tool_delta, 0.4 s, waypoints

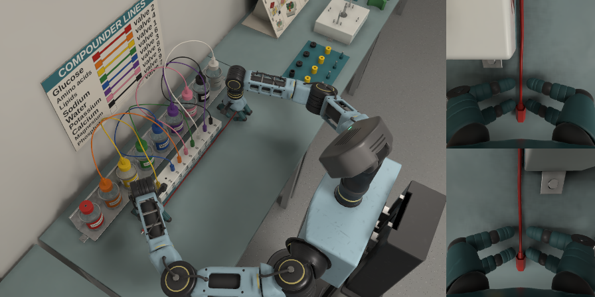R 55 1288 1017, 0 100 0, -85 0 53, 14, tips 19 -15 109, 19 15 109, -19 15 109, -19 -15 109. L -222 1289 571, 0 100 0, 85 0 -53, 14, tips 19 15 109, 19 -15 109, -19 -15 109, -19 15 109. Base. Camera 1281, 1 83 56, 100 -1 0

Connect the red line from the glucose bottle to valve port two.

R500500503500500500494t500505500i500495500m500495499r500505500 L499501503500500500495t500496501i500504501m500504501r500496501 B500500500
